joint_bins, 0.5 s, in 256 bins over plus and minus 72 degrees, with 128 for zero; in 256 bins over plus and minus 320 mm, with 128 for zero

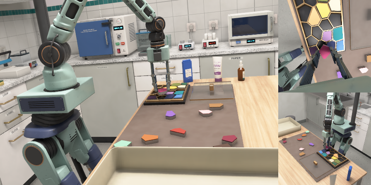R joints -11 28 24 115 -18 40 -50, 408 222 91, 1 0 -100, 100 9 1, 42. Torso joints 417. Base. Camera 683 -1064 447, -28 92 -27, 96 25 -12

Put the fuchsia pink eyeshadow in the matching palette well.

119 137 136 120 118 131 110 73 128 128 128 128
